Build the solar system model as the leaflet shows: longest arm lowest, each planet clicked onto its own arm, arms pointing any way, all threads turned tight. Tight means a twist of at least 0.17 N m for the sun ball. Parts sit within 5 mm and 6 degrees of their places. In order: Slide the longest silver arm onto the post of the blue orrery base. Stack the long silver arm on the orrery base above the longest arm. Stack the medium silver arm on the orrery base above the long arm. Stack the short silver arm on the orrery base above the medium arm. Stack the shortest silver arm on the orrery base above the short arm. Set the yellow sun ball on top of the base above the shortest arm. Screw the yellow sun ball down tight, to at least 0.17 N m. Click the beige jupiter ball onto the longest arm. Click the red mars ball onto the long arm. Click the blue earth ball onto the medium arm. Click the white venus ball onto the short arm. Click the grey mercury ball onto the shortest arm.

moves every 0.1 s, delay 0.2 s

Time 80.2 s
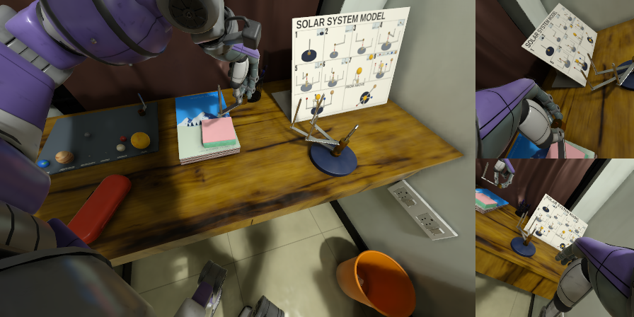C555 R608552249498597526491474596096t515488623i521606624m504606625r487607622e593525144 L506556333500600500448500414012t515469624i524441626m505442625r490457556e419527317 E530555

L556500491500503499500
L556500490500503499500
L556500490501503499500
L555499491501503500500
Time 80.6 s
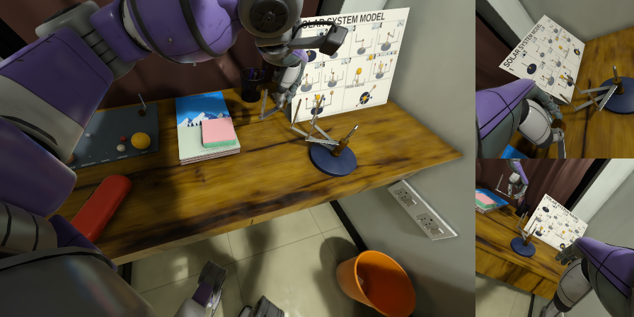C555 R608553249498597526491474596096t515488623i521606624m504606625r487607622e593525144 L529556330500600500445500417012t515469624i524441626m505442625r490457556e443527324 E530555

L554500491500503500500e553494495
L554500491e550493492
L555501491500502499500e550495488
L547504492501503499500
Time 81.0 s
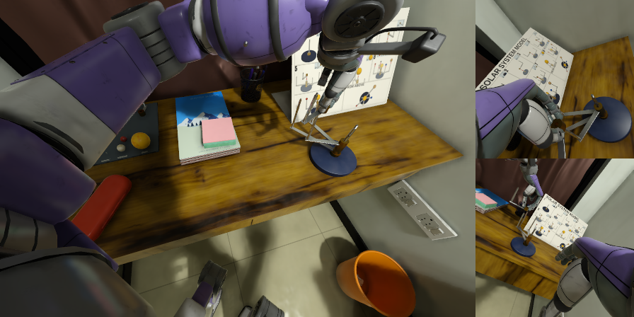C555 R608553249498597526491474596096t515488623i521606624m504606625r487607622e593525144 L552556326499600500441499419012t515469624i524441626m505442625r490457556e466526324 E530555

L533511494
L518512497
L507506500
Lt503474490i497516493
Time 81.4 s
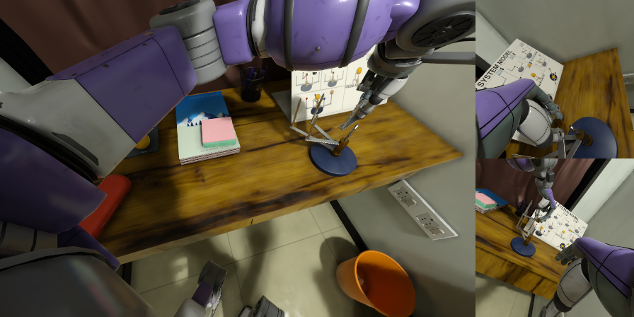C555 R608552249498597526491474596096t515488623i521606624m504606625r487607622e593525144 L571558322500600500439500421012t515469624i524441626m505442625r490457556e483525319 E530555

hold
hold
hold
L498506500499500498500
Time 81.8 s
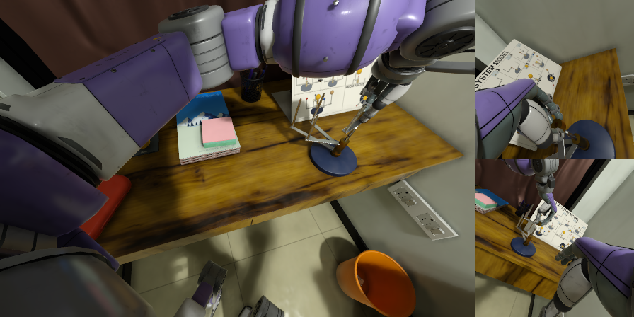C555 R608552249498597526491474596096t515488623i521606624m504606625r487607622e593525144 L573560322500600500439500421012t514469624i524442625m505442625r490457556e485526319 E530555

L497511499499500497500
L498513500499500498500
L499511500
L500512500
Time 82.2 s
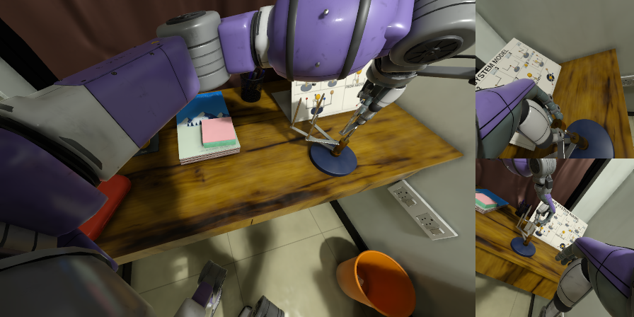C555 R608552249498597526491474596096t515488623i521606624m504606625r487607622e593525144 L572562322503600500439501421012t514469624i524442625m505442625r490457556e483528319 E530555

L500514500
L500521500
L500526500e497511500
L500525500
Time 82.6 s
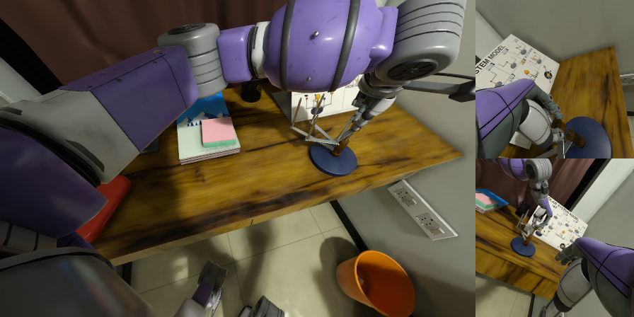C555 R608552249498597526491474596096t515488623i521606624m504606625r487607622e593525144 L572567322503600499439501421012t514469624i524442625m505442625r490457556e482531319 E530555

L499519500
L499510499
hold
hold
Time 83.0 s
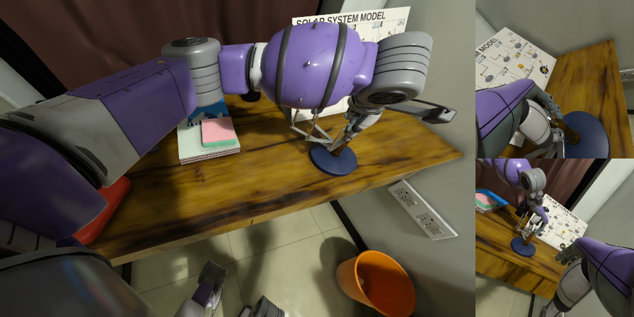C555 R608552249498597526491474596096t515488623i521606624m504606625r487607622e593525144 L572576322503600499439501421012t514469624i525442625m505442625r490457556e482536319 E530555

L500500500t503480493i497513495m500508497
Lt501493498i499504499m500503499
Lt500501500i500499500m500499500
Lt500501500i500499500
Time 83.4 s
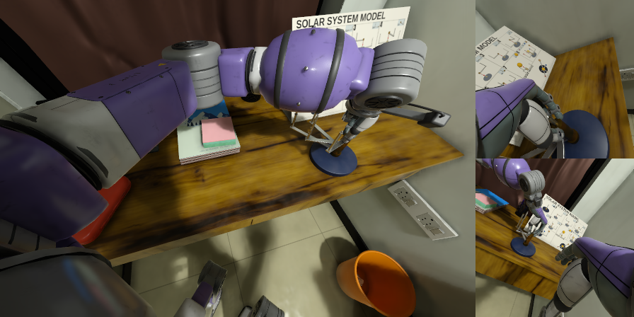C555 R608552249498597526491474596096t515488623i521606624m504606625r487607622e593525144 L572577322503600499439501421012t514469624i525441625m505441625r490457556e481536319 E530555

Lt500502500i500499500m500499500
Lt500502500i500498500m500498500
Lt500505500i500493500m500494500r500501502
Lt501507500i499489499m500490499r500501505
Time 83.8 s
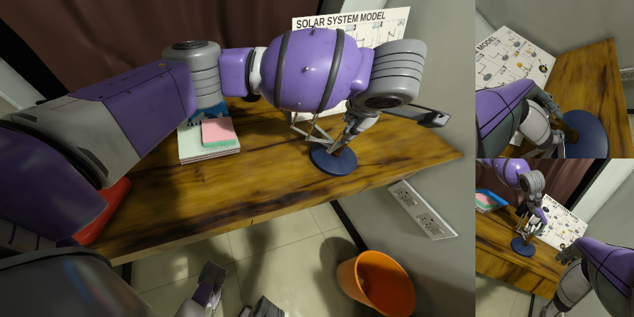C555 R608552249498597526491474596096t515488623i521606624m504606625r487607622e593525144 L572577322503600499439501421017t514471624i525439626m505439625r490457556e482536319 E530555

Lt501505501i499492500m501492500r500501505
Lt501502500r500501506
Lr500501505
Lr500501504
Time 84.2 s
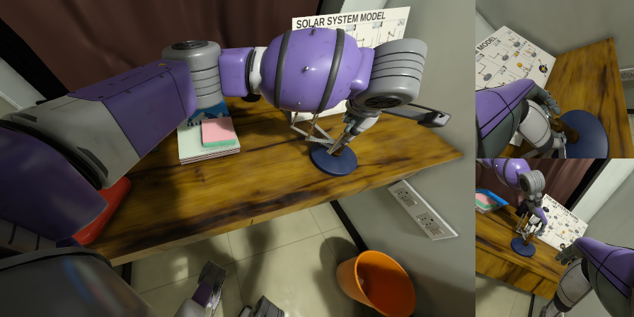C555 R608552249498597526491474596096t515488623i521606624m504606625r487607622e593525144 L572577322503600499439501421033t515478624i524429625m506430625r490459560e482536319 E530555

L500498500
L500491500r500500501
L499481500r500500501
L497468500500499500500
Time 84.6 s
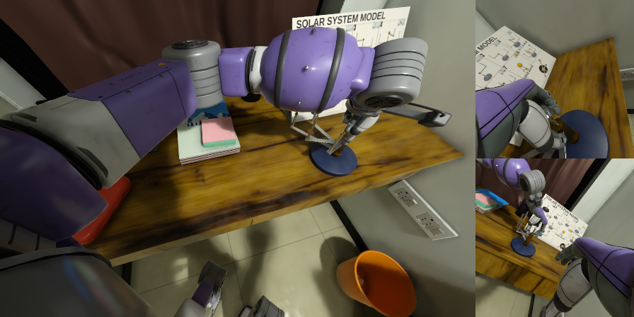C555 R608552249498597526491474596096t515488623i521606624m504606625r487607622e593525144 L572577322503600499439501421033t515477624i524429626m506429625r490460565e482536319 E530555

L492459502500497500500e498477503
L476463507500493500500e484479507
L459476513500489500500e471488510
L448489516500486500500e461496511
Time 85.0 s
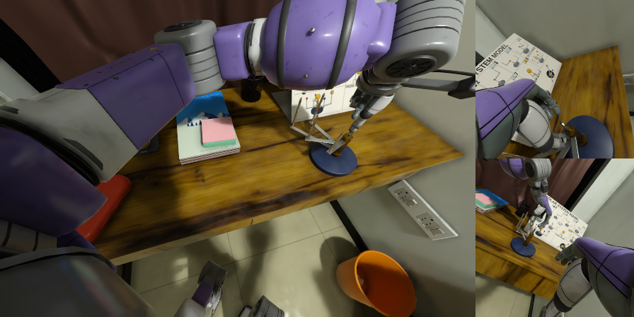C555 R608552249498597526491474596096t515488623i521606624m504606625r487607622e593525144 L570563323503600500441502419033t515477624i524429626m506429625r490460566e481530320 E530555

L446496517499486501500e459500509
L444500517499485501500e456501507
L445502517500485501500e457502504
L445501516500486501500e456501502
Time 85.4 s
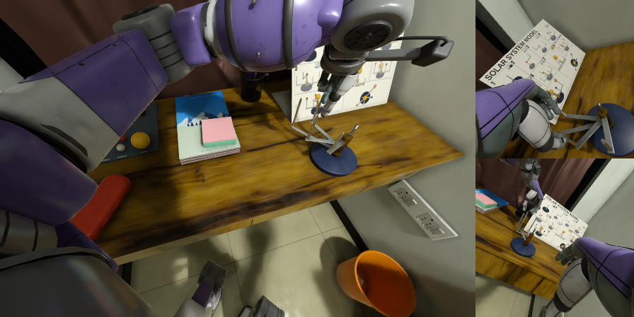C555 R608552249498597526491474596096t515488623i521606624m504606625r487607622e593525144 L549558329503600500458501409033t515477624i524429626m506429625r490460566e467527324 E530555

L446500516500486501500e458501499
L444501517500485501500e457501496
L446500517500486501500e456499494
L445501517499486501500e456499491
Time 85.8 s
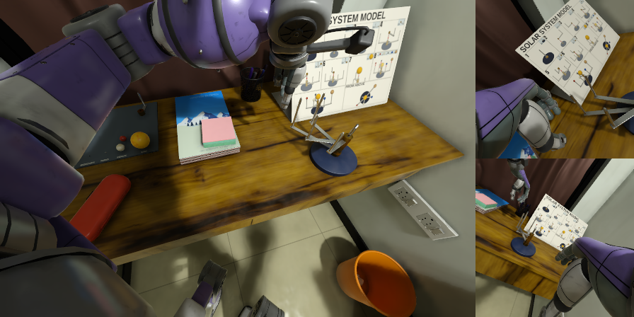C555 R608552249498597526491474596096t515488623i521606624m504606625r487607622e593525144 L526559336503600501478502403033t515477624i524429626m506429625r490460566e448528325 E530555

L446500516499485501500e457499489
L446500516500485501500e458497486
L447501516500486501500
L447500516500486501500
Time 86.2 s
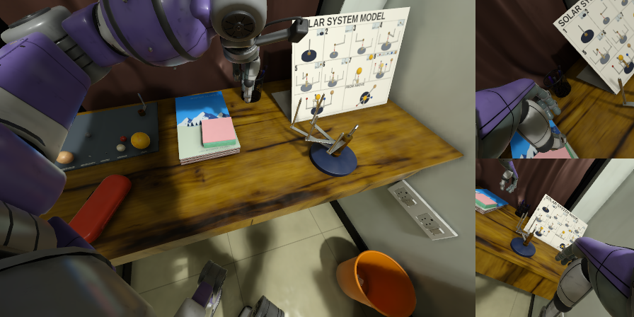C555 R608552249498597526491474596096t515488623i521606624m504606625r487607622e593525144 L503559343502600501499501400033t515477624i524429626m506429625r490460566e430528321 E530555

L445500517499486501500
L445500517500486500500
L445500517500485500500
L447500516500486501500
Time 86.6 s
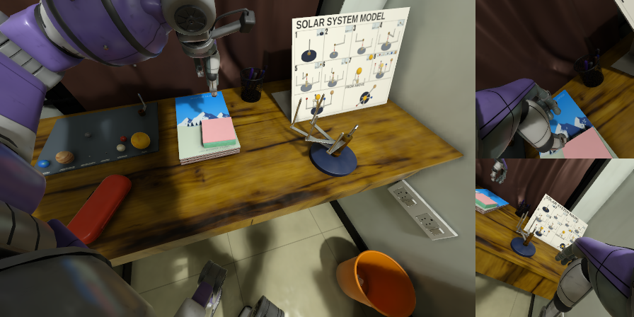C555 R608553249498597526491474596096t515488623i521606624m504606625r487607622e593525144 L480559350502600501519500402033t515477624i524429626m506429625r490460566e413527313 E530555

L447500516500486501500
L446501516500486501500
L445501517500485501500
L445502517500485500500
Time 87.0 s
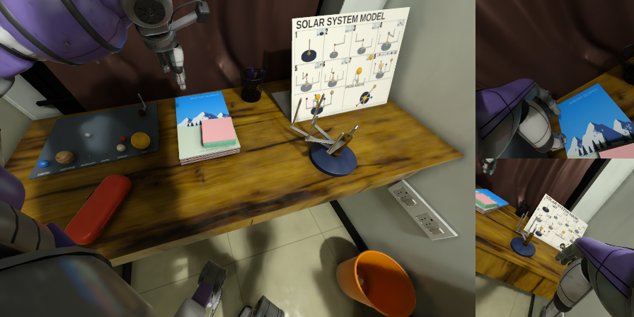C555 R608553249498597526491474596096t515488623i521606624m504606625r487607622e593525144 L458559356501600501539500408033t515477624i524429626m506429625r490460566e400526303 E530555

L447505516500486500500
L446509516500486501500
L447513516500486501500
L451519515500487500500
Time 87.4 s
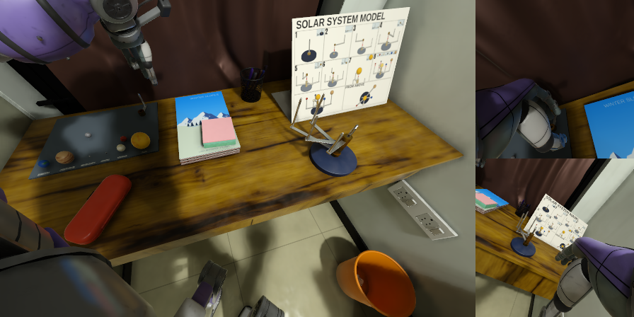C555 R608553249498597526491474596096t515488623i521606624m504606625r487607622e593525144 L435561363501600500557500418033t515477624i524429626m506429625r490460566e392524294 E530555

L453527515500487500500
L464537511500489501500
L475544508500491501500
L488541504500495500500
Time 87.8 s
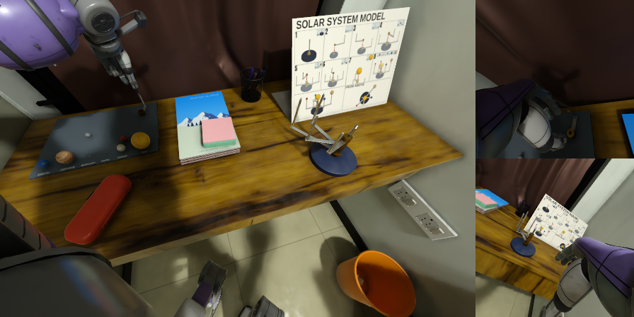C555 R608553249498597526491474596096t515488623i521606624m504606625r487607622e593525144 L414570369501600500572499430033t515477624i524429626m506429625r490460566e389523289 E530555

L495533501
L499519499501499500500
hold
L501500500
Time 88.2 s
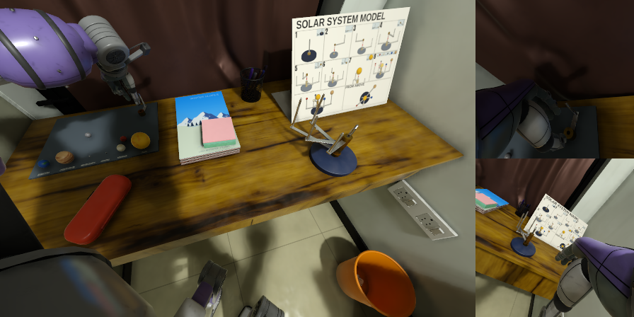C555 R608553249498597526491474596096t515488623i521606624m504606625r487607622e593525144 L409585370500600499576499435033t515477624i524429626m506429625r490460566e389524290 E530555

hold
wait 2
L500507500500499500500
L500514499500498500500
L500521499
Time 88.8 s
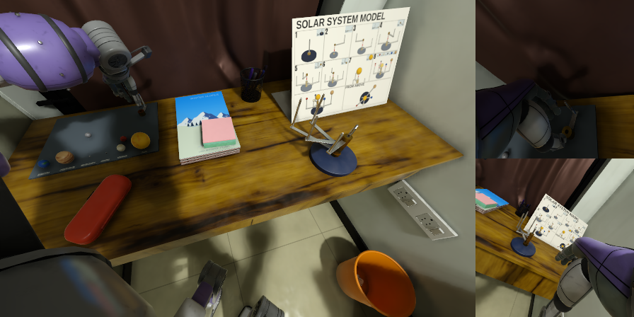C555 R608553249498597526491474596096t515488623i521606624m504606625r487607622e593525144 L410586371500600500576500435033t515477624i524429626m506429625r490460566e389525290 E530555

L500523500500499500500
L500520500
L500514500
hold
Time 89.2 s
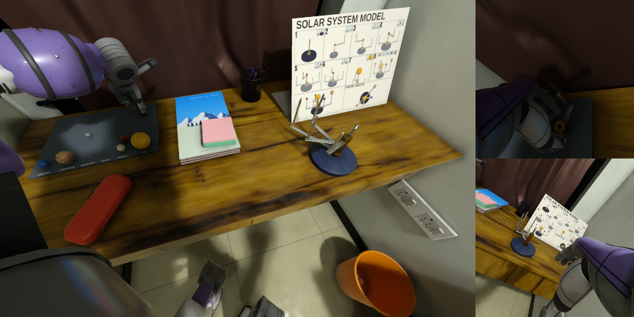C555 R608553249498597526491474596096t515488623i521606624m504606625r487607622e593525144 L410595370500600500578500437033t515477624i524429626m506429625r490460566e390526292 E530555

L500502500
hold
Lt500496501i500506500m500505500
hold
Lt500496500i500507500m500505500
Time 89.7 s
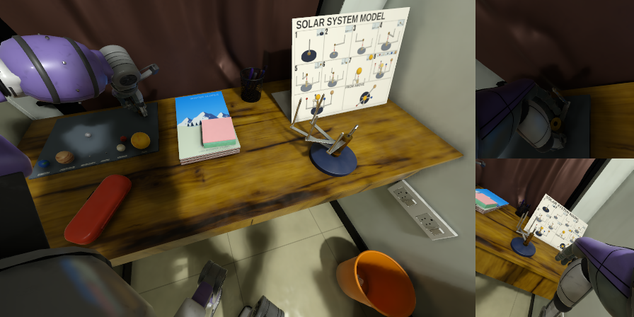C555 R608553249498597526491474596096t515488623i521606624m504606625r487607622e593525144 L410597370500600500578500437033t515477624i524429626m506429625r490460566e391527292 E530555

Lt500494500i500507500m500505500
Lt500494500i500507500m500505500
Lt500500499i500507500m500505500
Lt500501499i499502499m500505500
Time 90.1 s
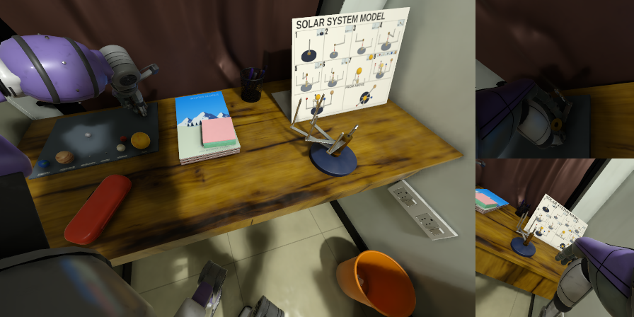C555 R608553249498597526491474596096t515488623i521606624m504606625r487607622e593525144 L410597370500600500578500437020t515472625i524437626m506436625r490460566e391527292 E530555

Lm500505500
Lm500505500
Lt500498500i500502500m500501500
Lt501488498i499506499m500504498r500500499
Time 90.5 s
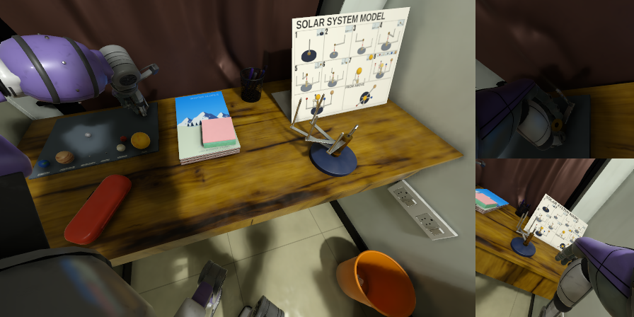C555 R608553249498597526491474596096t515488623i521606624m504606625r487607622e593525144 L410597370500600500578500437017t515473624i524440625m506442626r490460566e391527292 E530555

Lt502479494i499510497m499507495r500500497
Lt503474491i498513495m499511494
Lt502481494i498511496m500507496r500500497
Li497512495r500500497
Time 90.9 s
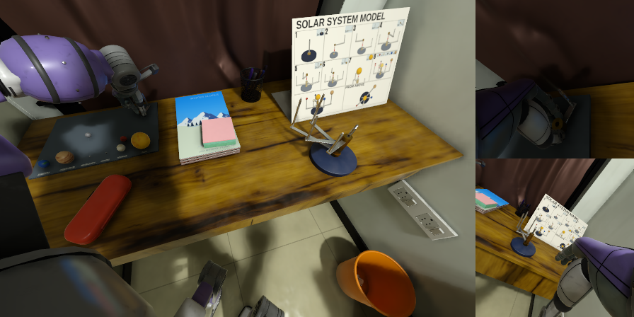C555 R608553249498597526491474596096t515488623i521606624m504606625r487607622e593525144 L410597370500600500578500437012t515470624i524440626m506444624r490460564e391527292 E530555

hold
Lr500500497
hold
Li498512496m499505498r500499497
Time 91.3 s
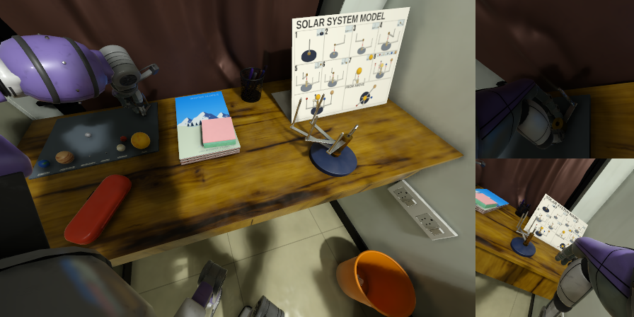C555 R608553249498597526491474596096t515488623i521606624m504606625r487607622e593525144 L410597370500600500578500437012t515470624i524440625m506445624r490460561e391527292 E530555

Lt501491498i499506498m500503499r500500499
Lt501500500i499500500m501500500r500500502
Lt500501500i500499500m500499500
Lt500501500i500498500m500498500
